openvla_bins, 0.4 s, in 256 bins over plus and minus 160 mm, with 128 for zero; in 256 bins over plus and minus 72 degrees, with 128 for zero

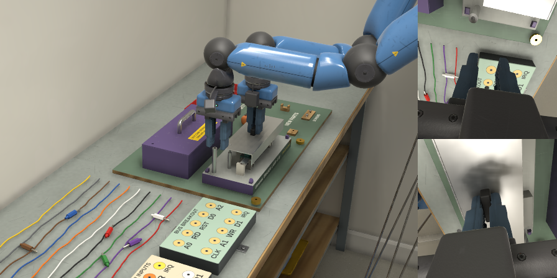R 122 -30 1727, -2 89 45, -90 -21 37, 11. L 21 7 1579, -2 89 45, 91 21 -37, 26. Base. Camera 873, 2 -89 -45

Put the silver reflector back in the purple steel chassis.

128 134 131 129 128 129 0 128 128 128 128 128 128 69 128 128 128
